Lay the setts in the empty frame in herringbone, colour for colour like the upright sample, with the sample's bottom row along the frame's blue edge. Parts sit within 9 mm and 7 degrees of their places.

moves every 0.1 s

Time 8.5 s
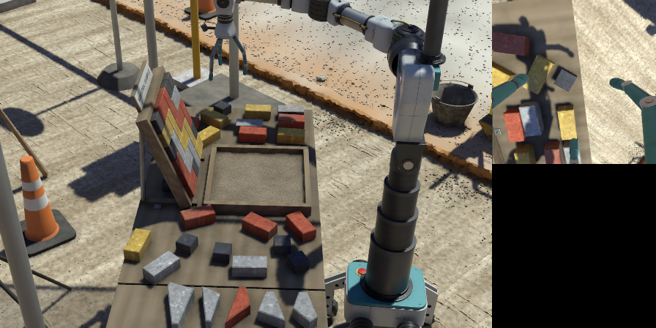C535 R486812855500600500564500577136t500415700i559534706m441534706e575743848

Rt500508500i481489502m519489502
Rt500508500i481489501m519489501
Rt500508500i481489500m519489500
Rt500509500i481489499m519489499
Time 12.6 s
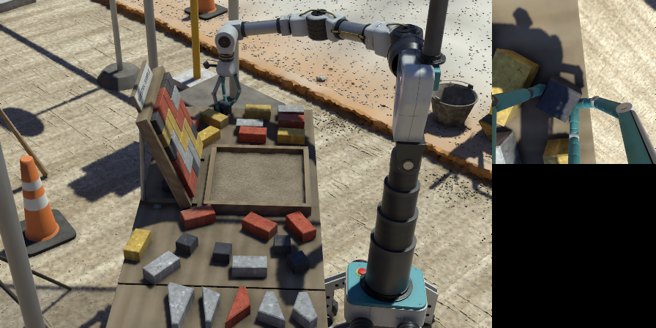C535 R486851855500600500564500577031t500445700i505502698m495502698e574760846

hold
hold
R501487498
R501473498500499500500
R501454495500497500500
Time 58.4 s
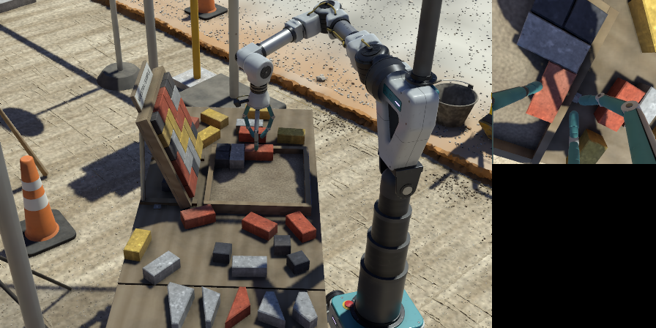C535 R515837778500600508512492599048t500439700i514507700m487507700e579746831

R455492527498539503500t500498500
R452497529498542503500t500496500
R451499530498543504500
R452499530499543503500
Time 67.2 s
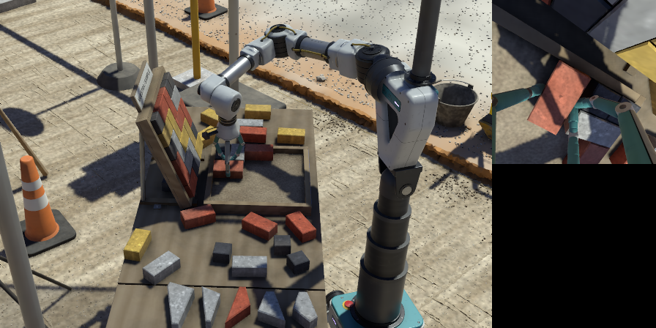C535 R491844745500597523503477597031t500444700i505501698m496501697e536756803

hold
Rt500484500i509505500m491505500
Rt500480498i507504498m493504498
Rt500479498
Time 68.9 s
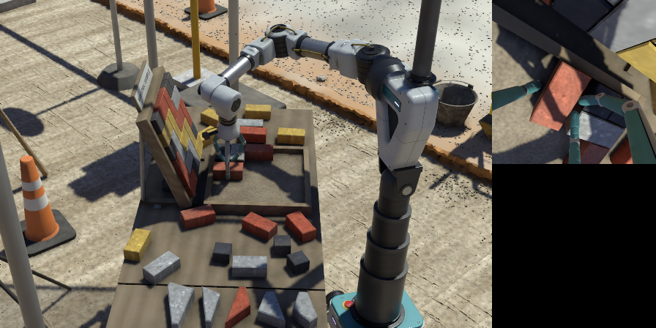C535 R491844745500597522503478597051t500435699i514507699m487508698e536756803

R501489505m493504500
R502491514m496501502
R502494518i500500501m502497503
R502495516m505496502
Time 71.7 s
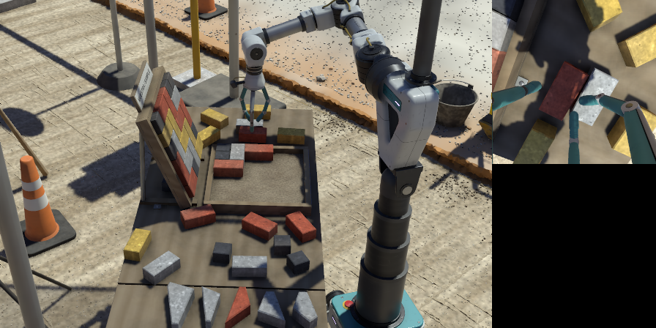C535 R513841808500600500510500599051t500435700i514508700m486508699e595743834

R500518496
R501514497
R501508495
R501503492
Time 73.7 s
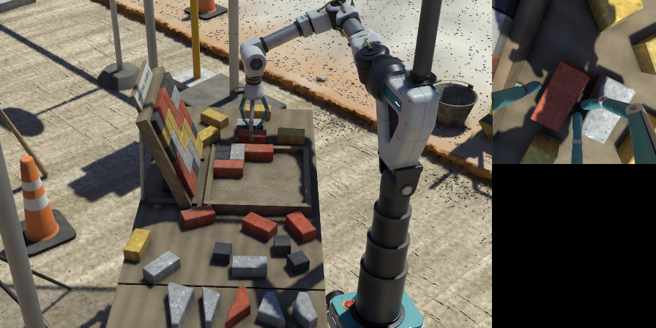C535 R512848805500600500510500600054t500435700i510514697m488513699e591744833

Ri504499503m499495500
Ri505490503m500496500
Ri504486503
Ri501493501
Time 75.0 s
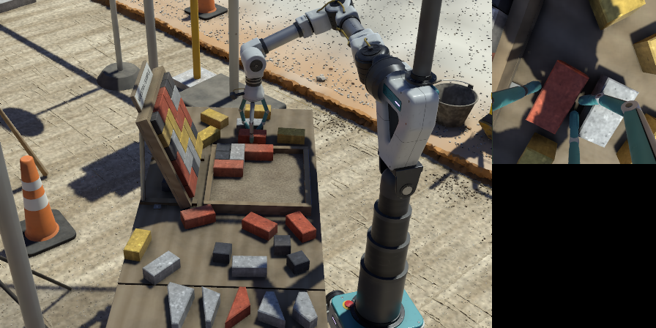C535 R512850806500600500509500600051t500435700i513507700m487508700e591744833

Ri500502500
Ri500503501
Ri500504501
hold
Rt500521500i500501500m513492496
Ri486492496
Rt500520499i485492495
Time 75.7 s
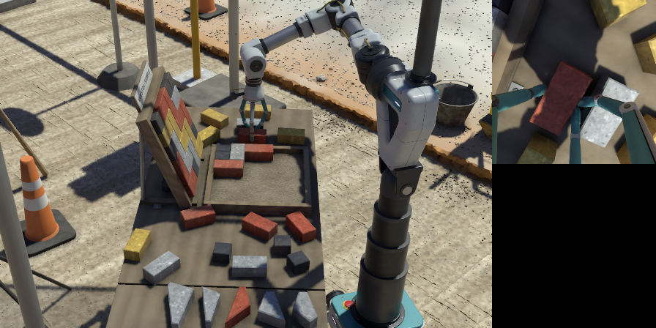C535 R512850806500600500509500600033t500447700i507506698m496505698e591744833

Rt500521498m508492497
Rm511487494
Ri493493496m511484493
Ri493492496m511481492
Rm510479492
hold
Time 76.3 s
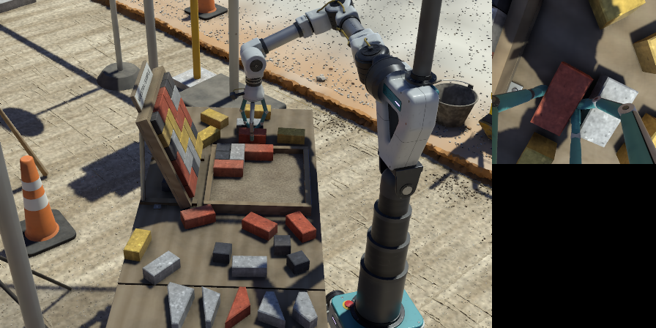C535 R512851807500600500509500600032t500448700i506506698m496505698e591744833

hold
hold
R501499498
R500499498
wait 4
R501489498
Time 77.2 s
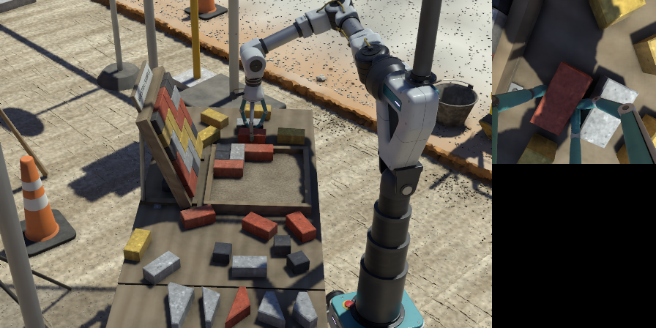C535 R512851806500600500509500600032t500448700i506506698m496505698e590744833

R501476498
R501457496501498501500e513498502
R501444491500494501500e514498502
R501444477500483503500e509502501
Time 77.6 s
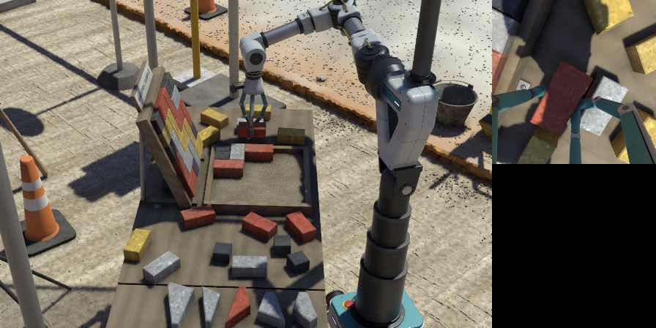C535 R512841806500600501507500600032t500448700i506506698m496505698e593743834

R500455462501471504500
R499471450502462505500
R498482445502458505500
R499490444502457505500
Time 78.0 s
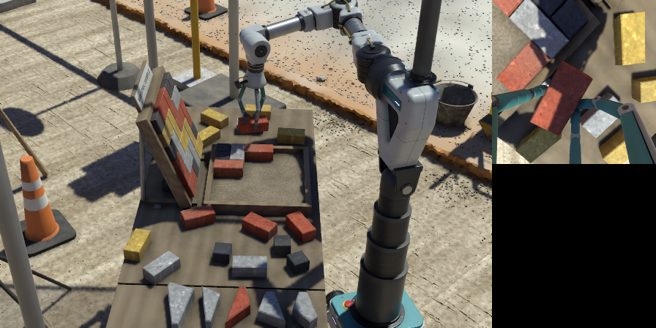C535 R511830792494600501471497596032t500448700i506506698m496505698e592744834

R499493444503457505500
R499494444503457506500
R499494444504457506500
R499494444505457505500
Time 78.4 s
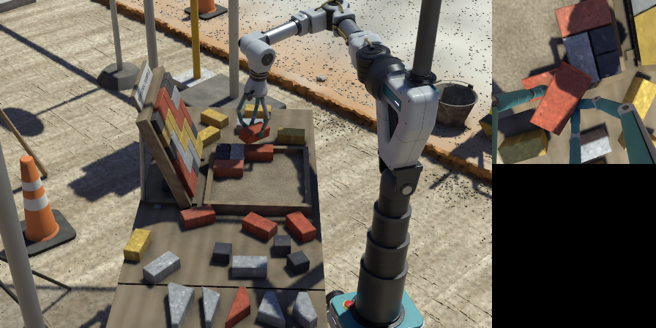C535 R510828774487599501430491571032t500448700i506506698m496505698e584745832

R499495444506458505500
R499496445506459505500
R499497447506460505500
R500497453506465504500
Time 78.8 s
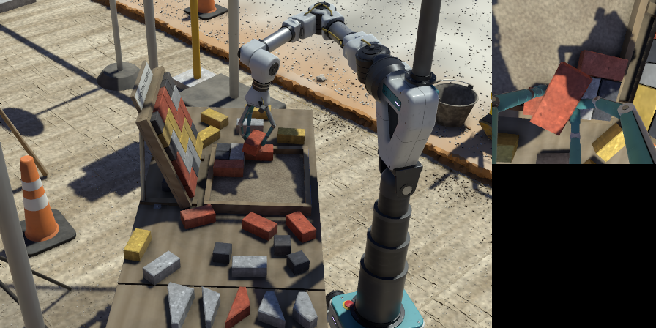C535 R508828757481598501406482530032t500448700i506506698m496505698e572747828

R500497461506471504500
R500497475504481502500
R501498487
hold
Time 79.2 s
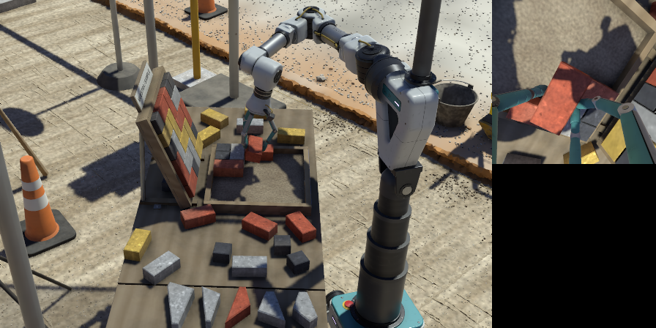C535 R508827747478598501403478504032t500448700i506505698m496505698e564749825

hold
hold
hold
R503511499500501501500
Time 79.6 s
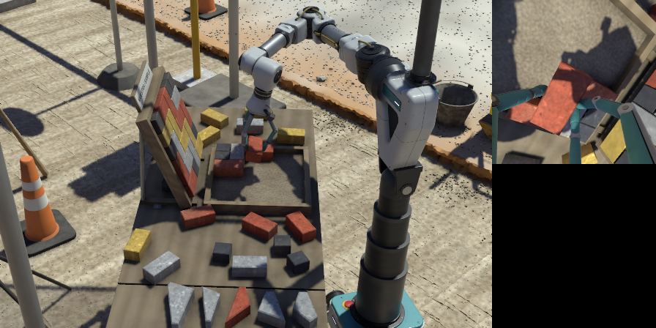C535 R508828747478598500403478503032t500448700i506505698m496505698e564749825

R504523500501502501500
R503532501
R502531501
R501526503
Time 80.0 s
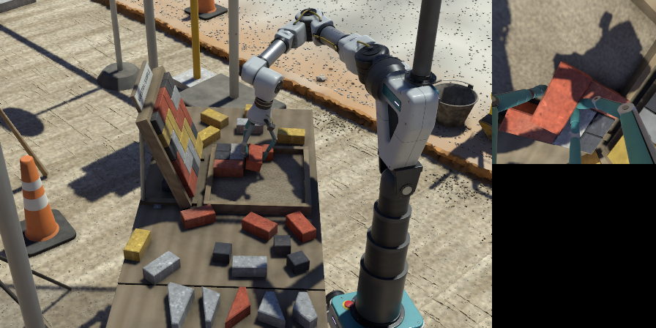C535 R508838747477597502403477504032t500448700i506505698m496505698e563751824

R501521503
R501515503
R502510501
hold
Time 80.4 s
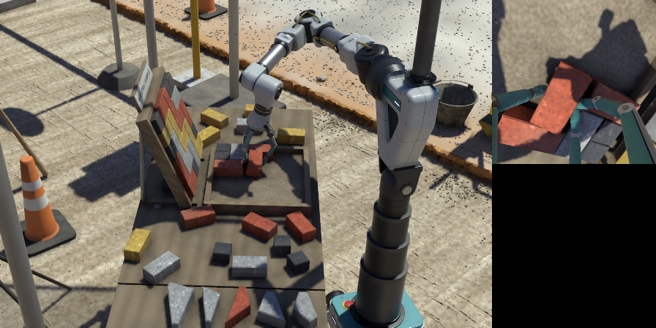C535 R508844748477597502403477505031t500448700i506505698m496505698e563752824

hold
hold
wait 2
Rt500481499i509505500m491505499
Rt500479499i508505499m493504498
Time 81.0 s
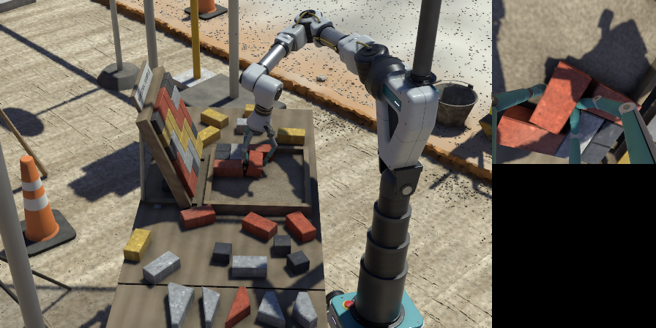C535 R508844748477597502403477505042t500439700i509507697m493506697e563752824

Rt500479498i508505499m493505498
Rt500494499i504502500m491505499
R501500499t500505501i501500502m495502502
Rt500508501i498499501m500500502
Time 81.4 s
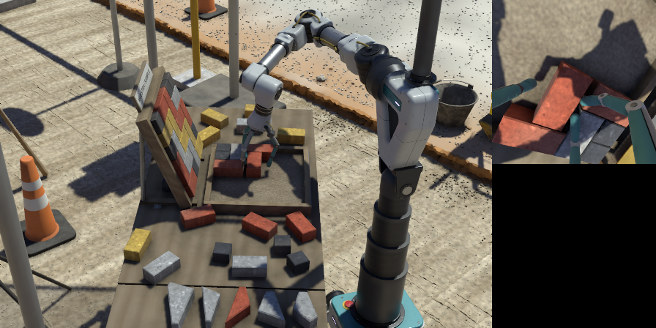C535 R508844748477597502403477504058t500430699i514510698m485510696e563752824

Rt500506501i496498501m507496502
Ri494498500m508497502
Ri493497500m508498502
Ri494498500m507499501
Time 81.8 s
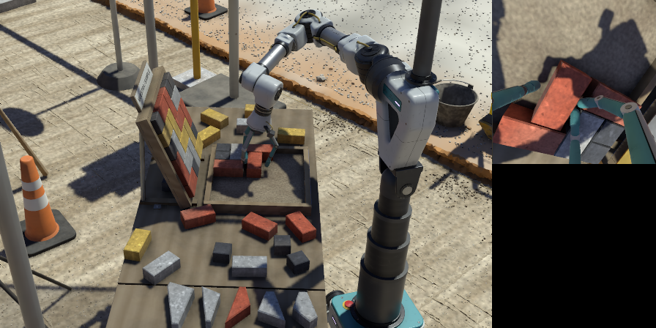C535 R508844748477597502403477505047t500434700i509508698m491507699e563752824

R501500499i498499499m503502499
Ri503500499m498504498
Ri507502499m493505498
Ri510502499m493503498
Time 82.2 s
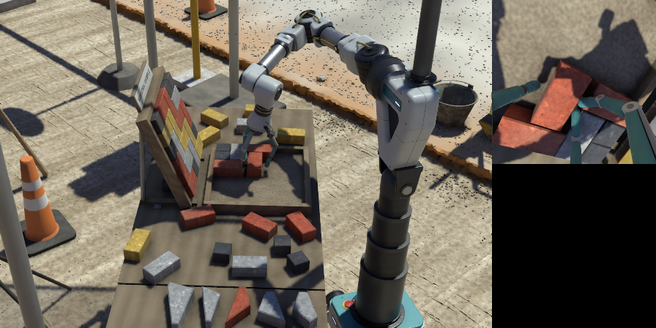C535 R508844748477597502403477505050t500434700i512508697m491509697e563752824

R501496499i504501500m491503499
R500491500i499500501m490503501
R495489500i497500501m493502503
R486490500m501500503
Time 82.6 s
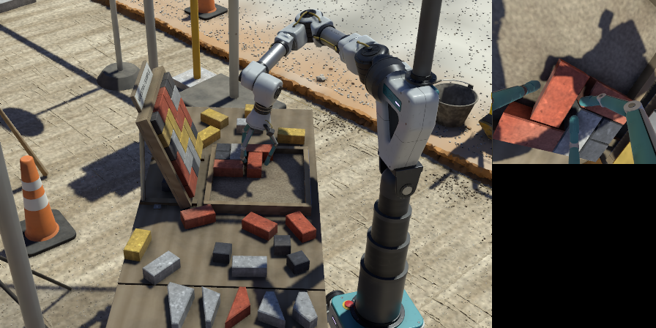C535 R507842748477597502403477505057t500434700i513509698m481512698e563752824

R483493500m506498503
R485495499t500501500i500499501m506497501
R490489496500502501500t500504500m503498500
R495477491499504501500t500509500e495493498
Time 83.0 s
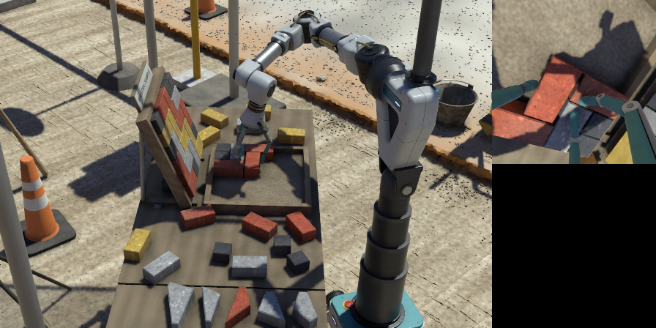C535 R502840748477597502403477505053t500432699i513508699m487509700e561752823

R496473476497511499500t500512500m501499499e483495491
R495478454495520498500t500511500
R493489434494529496500t500500501
R491497422493535496500t500494500m499500500
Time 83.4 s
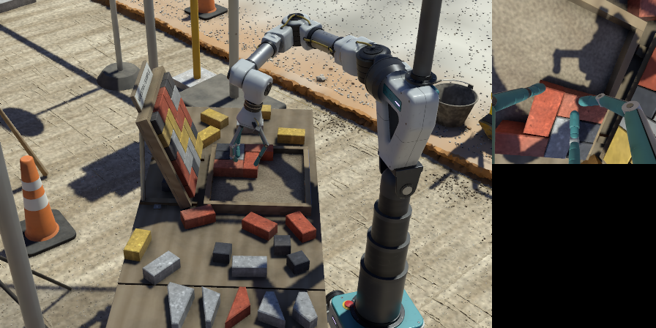C535 R500834734480598501406481528046t500441700i513508699m488508699e550752816

R490501418493537495500t500493500m499500501
R491502418493538495500i501500501
R492502418494538495500t500498500e448515434
R492502418494538496500e454513430
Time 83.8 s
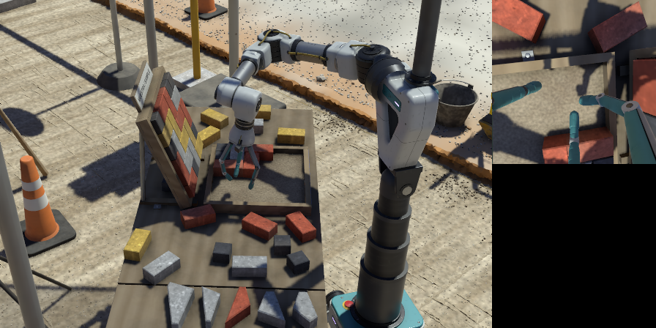C535 R498835711486599501422488562051t500436700i514508700m487508700e529757795

R491502417495538496500e460512429
R491502418495538496500
R491502418495538496500
R491502419496538496500
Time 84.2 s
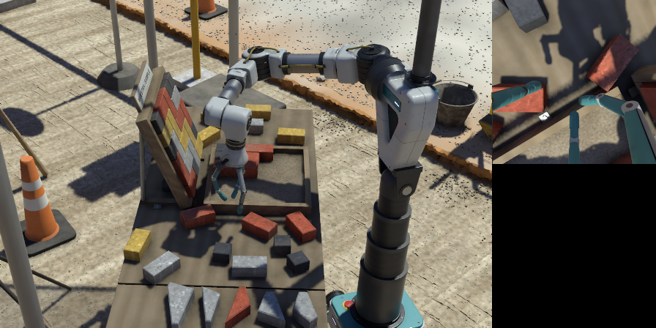C535 R494836681493600501459496591051t500435700i514508700m487508700e517761770

R491501419497538496500
R491500419497537496500
R492499425498535496500
R494500436499530497500
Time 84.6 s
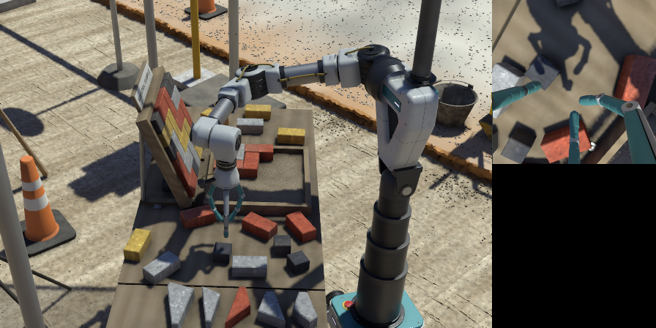C535 R492836658498600501495499600051t500435700i514508700m487508700e512764744

R496499454499522498500
R498499473
hold
hold
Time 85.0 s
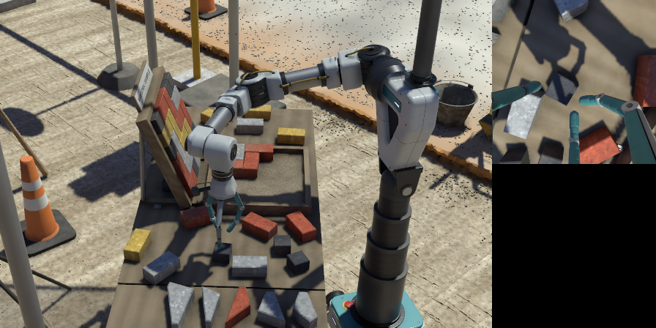C535 R490836646500600500514500599051t500435700i514508700m487508700e512765732

hold
hold
hold
R502499500500501500500
R502505500
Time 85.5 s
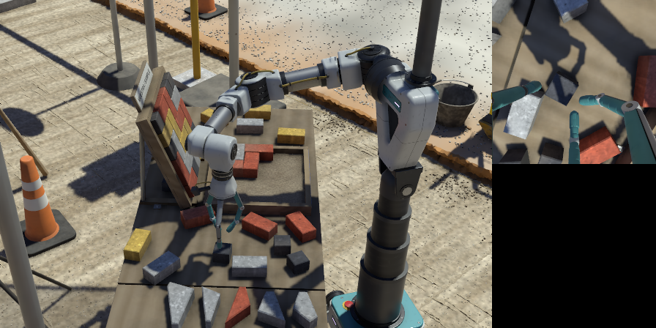C535 R490836646500600500514500599051t500435700i514508700m487508700e512765732

R502516500500500500500
R502526500
R502532499
R502530499
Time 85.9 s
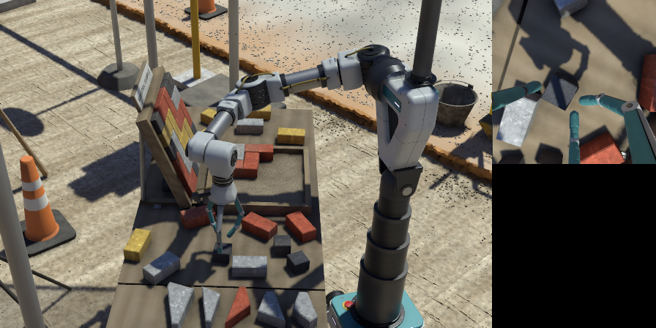C535 R490843646500600500514500599051t500435700i514508700m487508700e513768732

R502525499
R502517500
R501509500
hold
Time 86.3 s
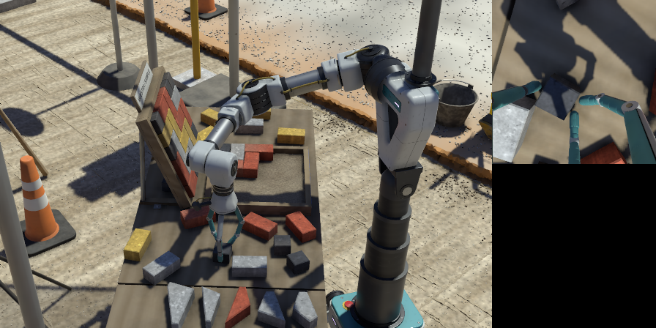C535 R491850646500600500514500599051t500435700i514508700m487508700e514772732

R501500499
hold
hold
Rt500521500i487492496m513492496
hold
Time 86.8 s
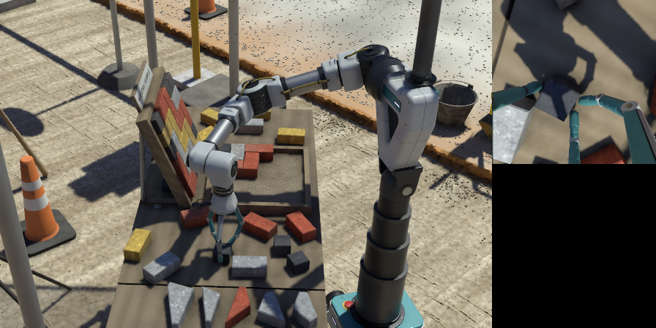C535 R491851646500600500514500599042t500441700i510506699m490506699e514772732

Rt500520499i490494497
Rt500521498i490492496m509492496
Ri488488495m512488495
Ri488485494m511485494
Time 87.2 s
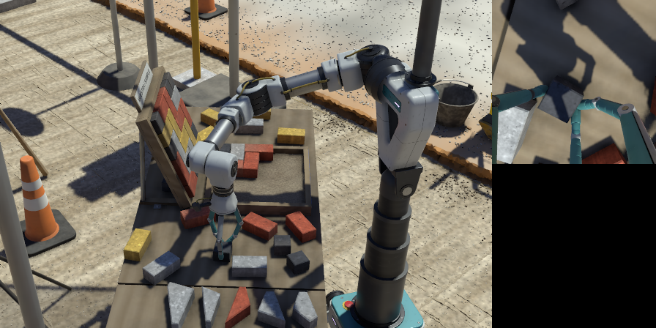C535 R491851646500600500514500599032t500448700i505506698m495506698e514772732

Ri488483492m511482492
Ri489481492m510480492
Ri490480492m510479492
hold
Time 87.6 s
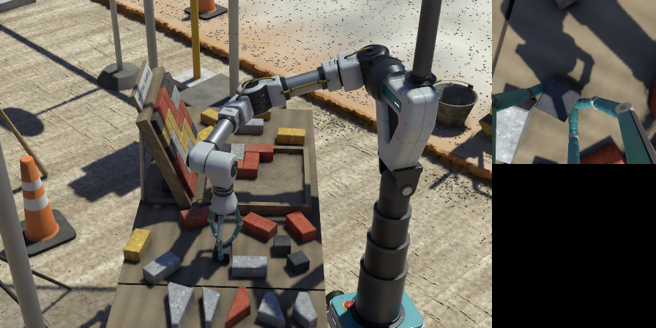C535 R491851646500600500514500599031t500444700i505502698m495502698e514772732

hold
hold
R501487499
R501474500
R502455503
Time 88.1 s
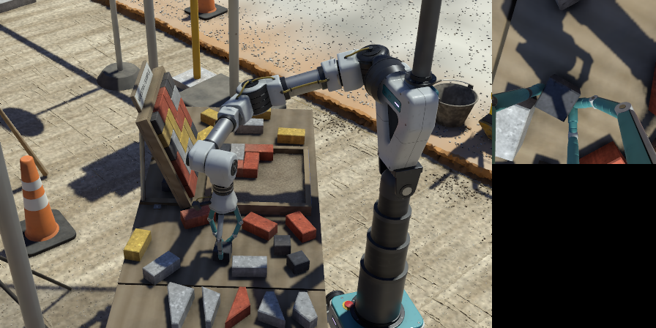C535 R491848646500600500514500599031t500444700i505501698m495501698e514771732

R504444510500499500500
R508448528501497500500
R512460546502494500500
R515477562502492500500
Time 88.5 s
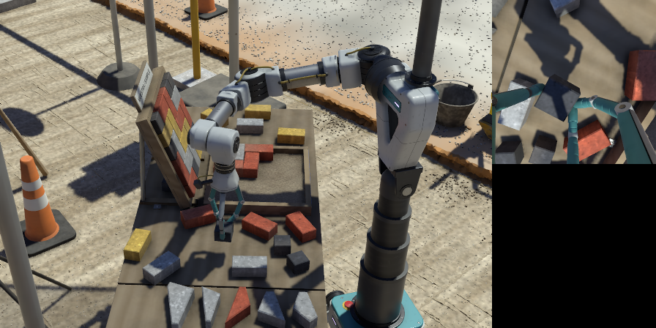C535 R492832653500600501511499599031t500444700i505501698m495501698e512763740

R517488569502492500500
R518495572502492500500
R519497572503491500500
R519498572503491500500
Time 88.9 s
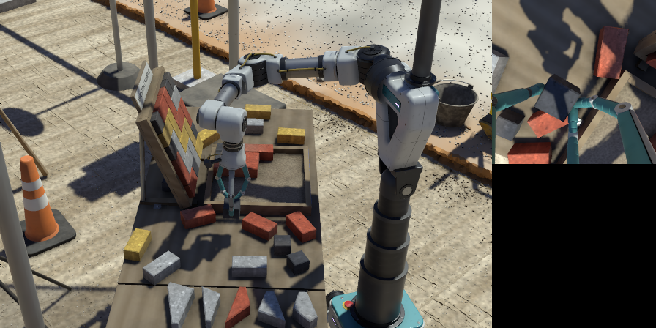C535 R497830676499600502502498600031t500444700i505501698m495501698e514762762

R519497571503491500500
R518497571503491499500
R518497571502491499500
R518497571502491499500
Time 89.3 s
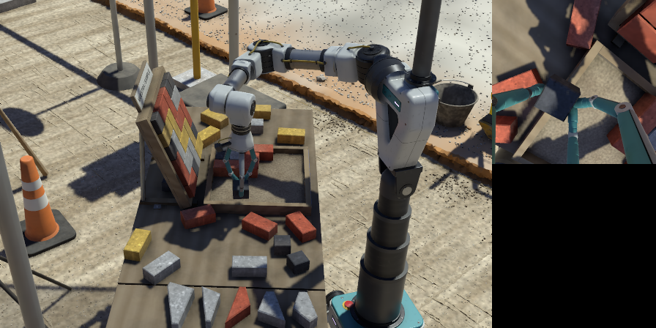C535 R503830700499600505491495599031t500444700i505501698m495501698e522760783

R518498570502492500500
R517497563503493500500
R514498553503494500500
R509498534502496499500
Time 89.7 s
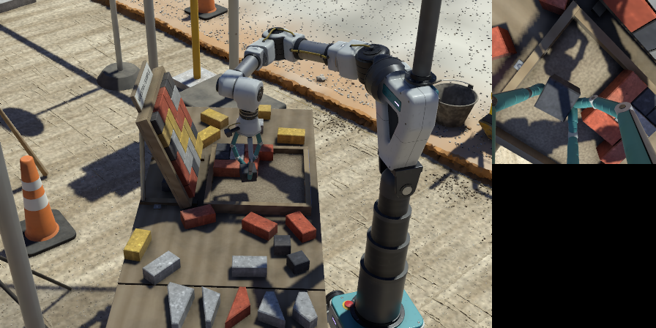C535 R507829720498600507484493598031t500444700i505501698m495501698e534757801

hold
hold
hold
hold
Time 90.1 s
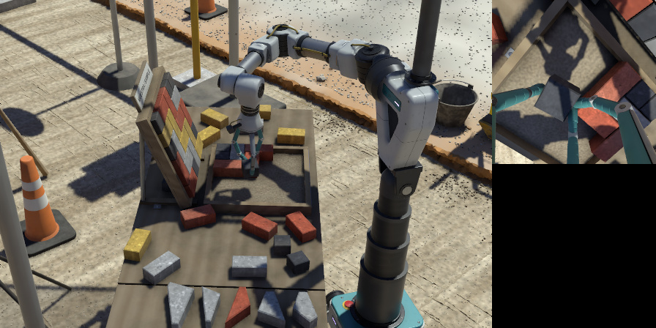C535 R508829726499600508481492598031t500444700i505501698m495501698e537757804

hold
B497498495
B487491481
B473482463
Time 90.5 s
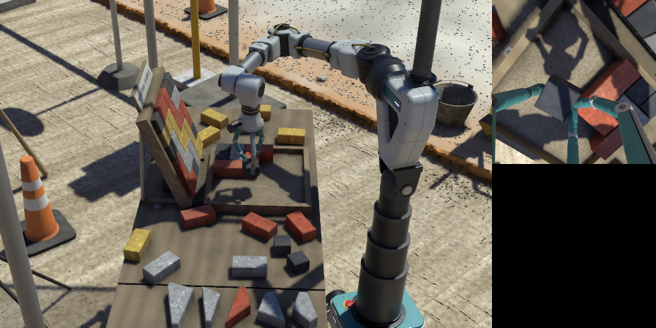C535 R509829727499600508482492598031t500443700i505501698m495501698e541757808

B461474448
B457471441
B459472443
B467478454
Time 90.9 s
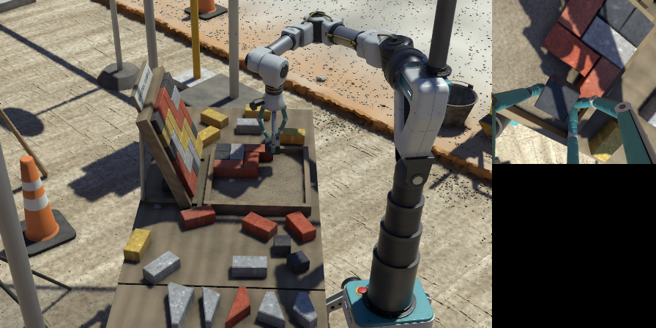C535 R531829764500600508499492600031t500443700i505501698m495501698e574757835

B480488473
hold
hold
R499497492
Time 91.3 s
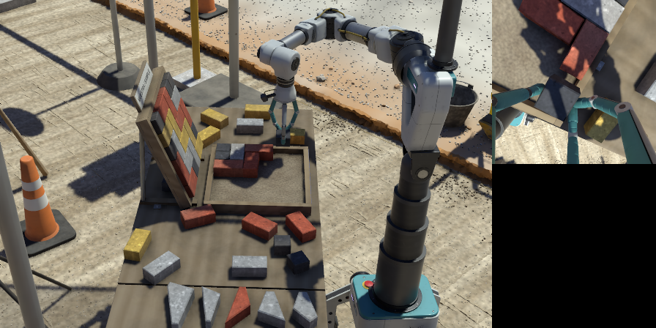C535 R539830772500600508503492600031t500443700i505501698m495500698e582757840

hold
hold
hold
hold
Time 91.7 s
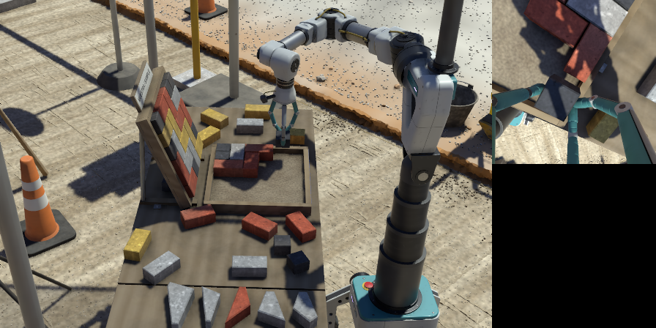C535 R538829770500600508503492600031t500443700i505501698m495500698e583757841

hold
hold
hold
hold
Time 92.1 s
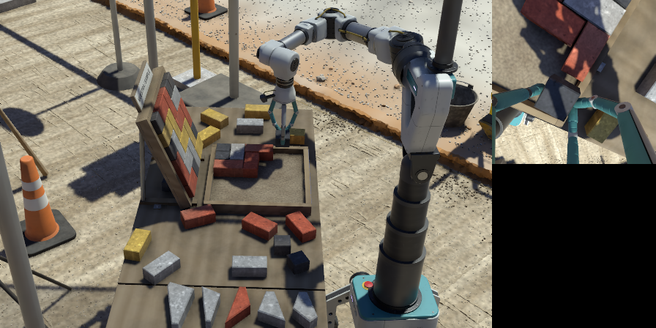C535 R538829771500600508503492600031t500443700i505501698m495500698e583757841

hold
hold
R502511500
R503523501
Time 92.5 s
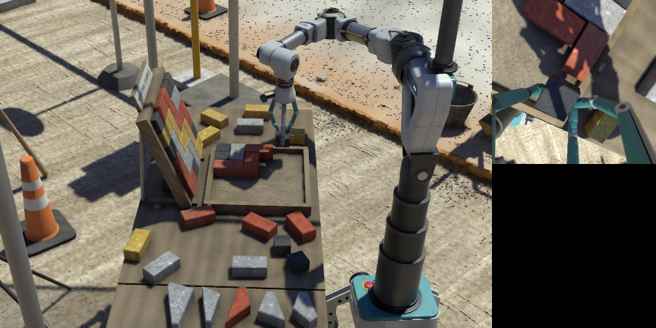C535 R538830771500600508503492600031t500443700i505500698m495500698e583757841

R502532502
R500532502
R497527503
R496522504
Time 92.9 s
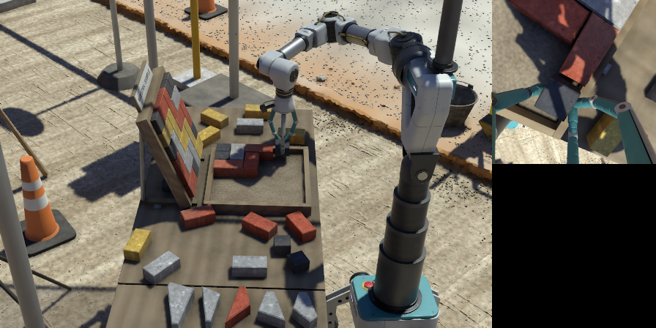C535 R538840772501600508503492600031t500443700i505501698m495500698e584760841

R496515503
R499511501
hold
hold
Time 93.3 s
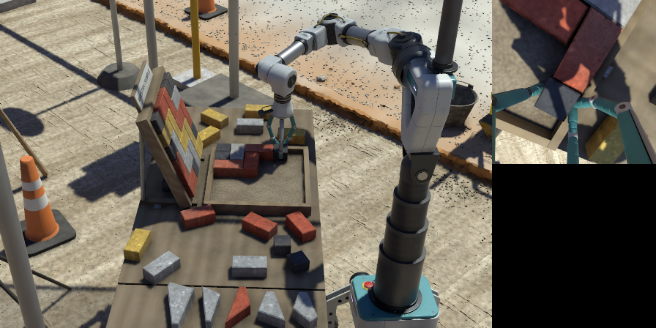C535 R537845773501600508503492600031t500443700i505501698m495500698e585762841

R501499499
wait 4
R501498500
hold
hold
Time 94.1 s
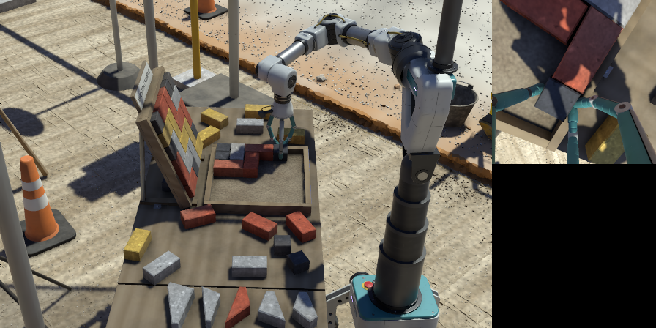C535 R537846773500600508503492600031t500443700i505501698m495500698e585762841

hold
Rt500489500i509505500m491505500
Rt500482499i508504499m492504499
Rt500479498i507504498m493504498
R501499499501500500500t500493499i506504500m494504500
